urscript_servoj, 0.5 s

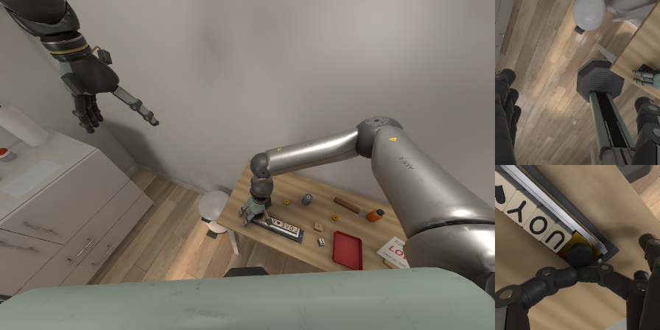R joints 81 19 -113 107 -68 -17 65, 401 -60 39, 1 -1 -100, -38 92 -1, 0, tips 0 -8 127, 23 74 147, 0 5 129, -23 74 146. L joints -26 142 42 104 -79 44 -131, 489 302 463, 0 0 -100, 0 -100 0, 126, tips 0 76 145, 23 -74 147, 0 -74 147, -23 -74 147. Torso joints 829. Base. Camera 131 0 729, 61 -3 -79, -4 -100 0
servoj([1.4089, 0.3283, -1.9646, 1.8735, -1.1918, -0.2891, 1.1319]) # right
rq_move(255) # right
set_thumb([0.000, -0.008, 0.127]) # right
set_index([0.023, 0.074, 0.147]) # right
set_middle([0.000, 0.005, 0.129]) # right
set_ring([-0.023, 0.074, 0.146]) # right
servoj([-0.4592, 2.4783, 0.7288, 1.8154, -1.3808, 0.7660, -2.2824]) # left
rq_move(0) # left
set_thumb([0.000, 0.076, 0.145]) # left
set_index([0.023, -0.074, 0.147]) # left
set_middle([0.000, -0.074, 0.147]) # left
set_ring([-0.023, -0.074, 0.147]) # left
set_torso([0.829])
set_base([0.000, 0.000, 0.0000])

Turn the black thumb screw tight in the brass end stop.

servoj([1.4006, 0.2586, -1.9360, 1.8435, -1.2256, -0.2741, 1.1781]) # right
set_thumb([0.000, 0.001, 0.120]) # right
set_index([0.023, 0.080, 0.144]) # right
set_middle([0.000, -0.013, 0.117]) # right
set_ring([-0.023, 0.080, 0.145]) # right
servoj([-0.4586, 2.4770, 0.7267, 1.8136, -1.3815, 0.7662, -2.2863]) # left
set_base([0.000, 0.000, -0.0009])
